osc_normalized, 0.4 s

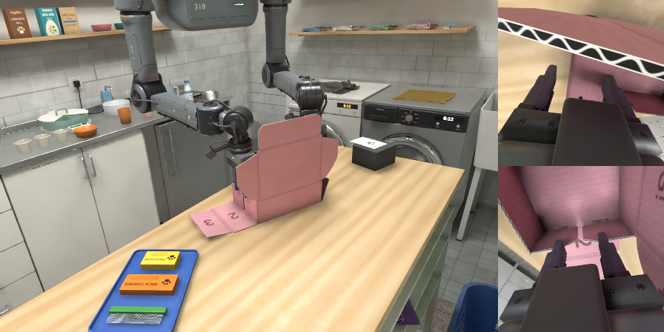R 353 -108 82, 1 0 -100, 100 -3 1, 49. L 362 133 108, 0 0 -100, -3 -100 0, 70. Base. Camera 1169 -541 559, -80 45 -40, 51 86 -6

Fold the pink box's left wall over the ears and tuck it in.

[0.000, 0.000, 0.000, 0.000, 0.000, 0.000, -0.08, -0.003, -0.081, -0.146, -0.212, 0.004, 0.002, -0.49, 0.000, 0.000, 0.000]
